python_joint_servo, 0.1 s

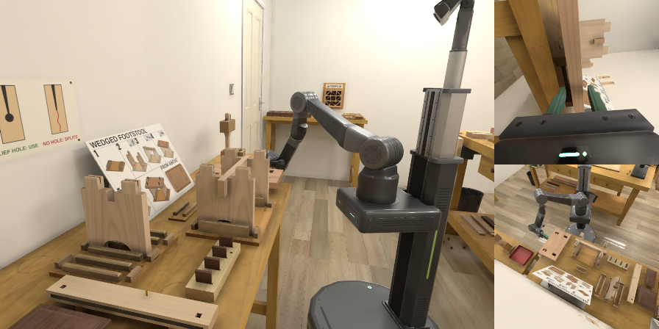R joints 58 75 74 -115 -104 -62, 508 -294 41, 48 88 0, 0 0 100, 42. Torso joints 426. Base. Camera 643 1052 441, -7 -96 -27, -100 7 1
arm.servo_j([1.009, 1.306, 1.297, -2.015, -1.822, -1.091])
arm.gripper.move(0.042)
torso.move(0.426)
base.move(0.000, 0.000, 0.000)

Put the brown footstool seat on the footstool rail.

arm.servo_j([0.955, 1.293, 1.345, -1.978, -1.790, -1.118])
